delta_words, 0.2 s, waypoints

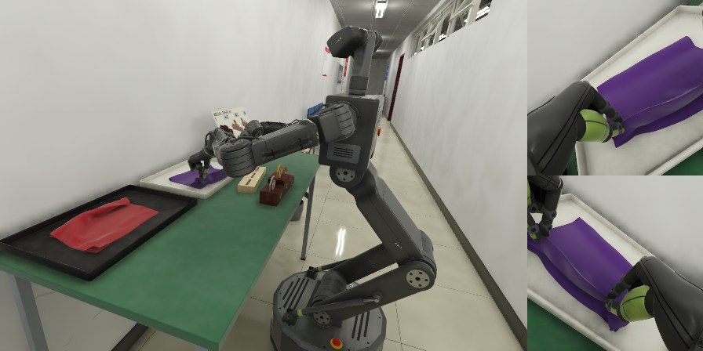R -157 403 1255, -13 98 -12, -98 -11 19, 0, tips 16 38 124, 16 52 126, 6 45 63, -10 43 56, -22 42 51. L -236 401 1105, -1 99 17, 89 9 -46, 0, tips 15 -39 126, 16 -53 126, 6 -45 63, -10 -43 56, -22 -42 51. Base. Camera 1235, 2 33 94, 100 -6 0

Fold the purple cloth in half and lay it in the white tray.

R left 3 down 10 away 4 tipright 1 open 1t500512496i502487495m500500500r500500500l500500500 L left 4 down 10 away 3 tipright 1t501484495i502515495m500501500r500500500l500500500 B500500500
